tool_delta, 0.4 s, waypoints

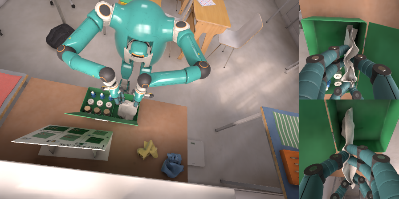R -31 794 363, 29 95 -13, 12 10 99, 0, tips 0 -9 146, 12 4 148, -12 4 147. L 57 796 354, -10 99 -10, -11 -11 -99, 0, tips 0 6 147, 12 -7 148, -12 -6 148. Base. Camera 1028, 17 89 43, 98 -18 0

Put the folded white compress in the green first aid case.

R530629590511500496501t500510495i500492496m500491497 L507369592489500501500t500487494i500509496m500510496 B500500500
